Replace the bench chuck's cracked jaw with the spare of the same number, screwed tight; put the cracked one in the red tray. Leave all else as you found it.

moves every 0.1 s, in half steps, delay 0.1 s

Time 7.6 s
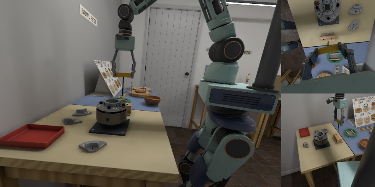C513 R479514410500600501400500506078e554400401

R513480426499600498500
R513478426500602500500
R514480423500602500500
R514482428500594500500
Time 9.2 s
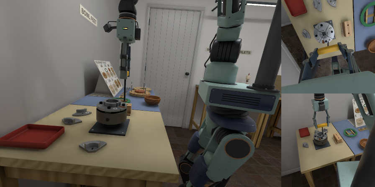C513 R485512376500600500504500600078e563403366

hold
hold
R500500494
R499502487499498503500e507504491
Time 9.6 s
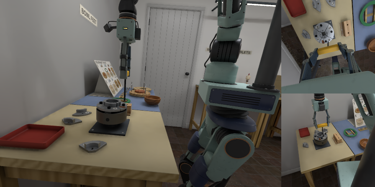C513 R485511375500600500504500600078e563403366

R500504485e508504488
R501506487e504502490
R501506493e500504489
R500508496e501506487
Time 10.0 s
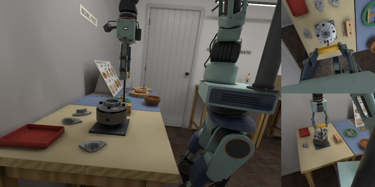C513 R485513373499600500503500600078e564404363

R501508497e501506487
R500508500e501506487
R500508500e500508485
R500508500e500508485
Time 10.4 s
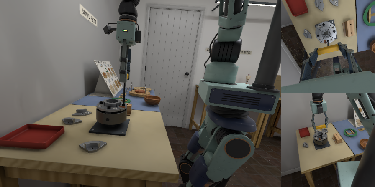C513 R485515373499600500503500600078e564406360

R500504500500500500500e500506489
hold
hold
R500500500500476500500
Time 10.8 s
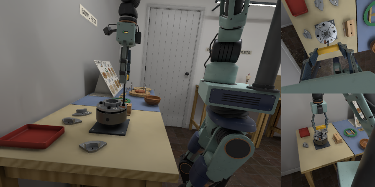C513 R485515372499600500503500600078e564407359

R500502500500448500500
R501502502498418501500
R499502503497396499500
R498500501497386499500
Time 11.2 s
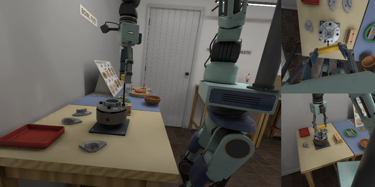C513 R485515373499600499449500586078e563404365

R498502501498382501500
R498502501498384501500
R498502501498384501500
R497502499499386498500
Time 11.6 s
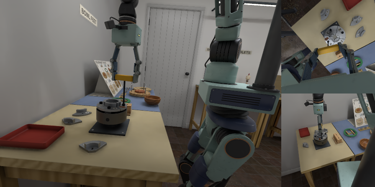C513 R485515373500600499401500515078e561401373

R497502499498384501500e490498519
R498502501498386501500
R497502499498386501500
R497502499498382501500
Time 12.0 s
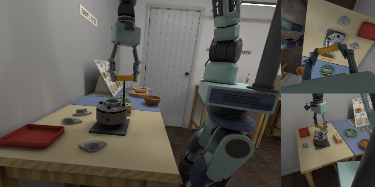C513 R484515373501600499425500434078e559401378

R497502499498382501500
R499502498498384501500
R499502498498384501500
R499502498498386501500
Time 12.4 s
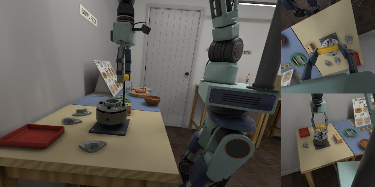C513 R484515372502600500504500400078e558400383

R499502498498384501500
R499502498498384501500
R499502498498384501500e498498512
R499502498498384501500
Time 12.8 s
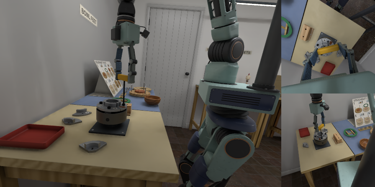C513 R485515372501600501580500439078e557399387

R501502497500386500500
R501502497498384501500
R500502500498384501500
R500502500497384499500
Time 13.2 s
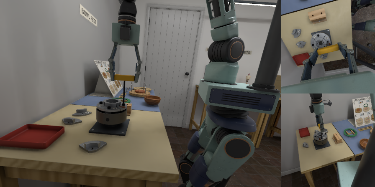C513 R485515372500600502598500522078e557399391

R500502500498382501500
R500502500498386501500
R500502500498384501500
R500500500497384499500e500500515
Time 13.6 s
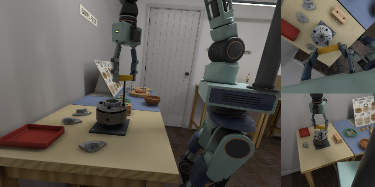C513 R485515372499600501545500589078e557399396

R501500502498390501500
R500500500498410501500
R500502500500434500500e492502523
R498502501500462500500
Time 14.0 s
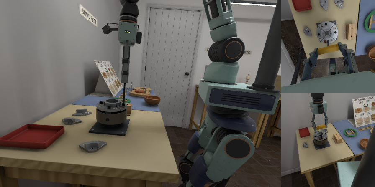C513 R485515372499600500479500598078e556399399

hold
hold
hold
R500502500500500500525
hold
